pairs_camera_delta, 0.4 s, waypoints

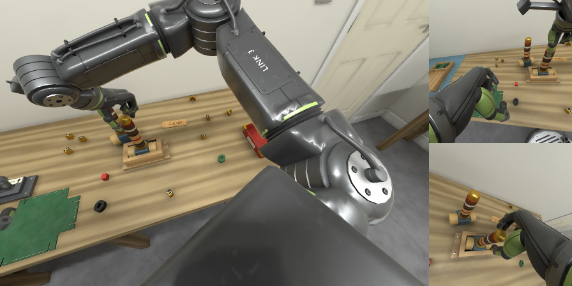R -272 -68 483, 1 60 80, 13 -80 59, 43, tips 15 18 124, 24 75 125, 6 75 125, -10 41 63, -22 39 56. L -382 108 307, 29 34 90, 66 61 -44, 29, tips 16 -16 107, 16 -77 108, 6 -44 74, -10 -40 66, -21 -39 59. Base. Head -41 53. Camera 548, 0 -60 -80

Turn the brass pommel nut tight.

R: position x=+1 y=-2 z=+1 rotation rx=-0.4 ry=-28.3 rz=-37.8 grip=-1 thumb thumb_x=+0 thumb_y=+0 thumb_z=+0 index index_x=+0 index_y=+0 index_z=+0 middle middle_x=+0 middle_y=+0 middle_z=+0 ring ring_x=+0 ring_y=+0 ring_z=+3 little little_x=+0 little_y=+0 little_z=+2 | L: position x=+1 y=-1 z=+0 rotation rx=+0.0 ry=-0.1 rz=+0.1 grip=+1 thumb thumb_x=-1 thumb_y=+0 thumb_z=+1 index index_x=+0 index_y=-1 index_z=+0 middle middle_x=+0 middle_y=+0 middle_z=+0 ring ring_x=-1 ring_y=+0 ring_z=+1 little little_x=+0 little_y=+0 little_z=+0 | base forward=+0 left=+0 turn_left=+0.0
